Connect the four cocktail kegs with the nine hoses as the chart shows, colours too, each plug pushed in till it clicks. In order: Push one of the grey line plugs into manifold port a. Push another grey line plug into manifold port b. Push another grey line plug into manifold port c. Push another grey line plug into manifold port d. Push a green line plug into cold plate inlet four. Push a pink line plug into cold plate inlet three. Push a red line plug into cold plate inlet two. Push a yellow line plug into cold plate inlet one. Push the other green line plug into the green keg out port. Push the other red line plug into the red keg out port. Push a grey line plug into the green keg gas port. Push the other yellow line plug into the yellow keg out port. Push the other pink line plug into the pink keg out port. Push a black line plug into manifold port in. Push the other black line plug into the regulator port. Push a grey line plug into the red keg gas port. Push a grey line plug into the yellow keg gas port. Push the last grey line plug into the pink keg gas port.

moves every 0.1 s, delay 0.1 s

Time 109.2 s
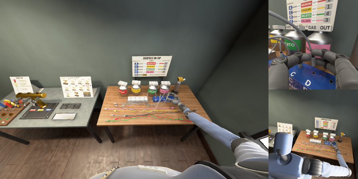C545 R611720451455504589589500545004t500484658i515504660m485516661e657651281

hold
hold
hold
hold
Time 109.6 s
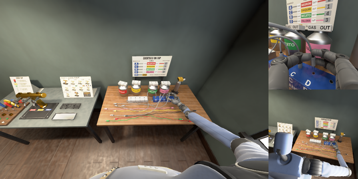C545 R611720451455504589589500545004t500484658i515505660m485516661e657651281

R500502499
R501506498
R500507498
R499504499
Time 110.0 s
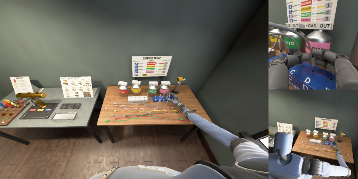C545 R612722451455504589589500545004t500484658i515505660m485516661e656651281

R499504499
R500504499
R500503499
R501501500
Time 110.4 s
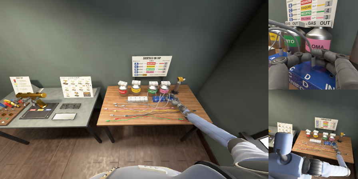C545 R612725451455504589589500545004t500484658i515505660m485516661e654653282

R502502500t500513493i500489493m500486493
R502504499t500515492i500487492m500485492
R501507499t500516490i500486491m500484491
R500508499
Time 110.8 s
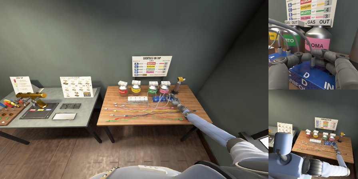C544 R613726451455504589589500545003t500484658i515505660m485515661e653654283

R500509499t500516491
R500511499
R499509499
hold
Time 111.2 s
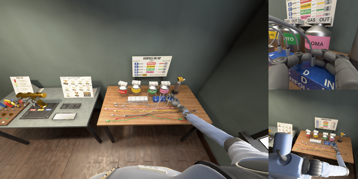C544 R613728452455503589589500545003t500484658i515505660m485514661e652655284

R499503499
R499499499
R499499499
hold
